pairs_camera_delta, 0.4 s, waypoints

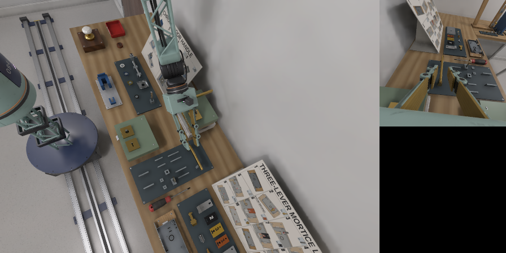R 7 73 825, 23 90 36, -89 35 -31, 34. Base. Camera 891, 14 -39 -91

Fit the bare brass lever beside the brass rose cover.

position x=+6 y=+37 z=+30 rotation rx=-0.1 ry=+0.6 rz=-1.6 | base forward=+0 left=+0 turn_left=+0.0
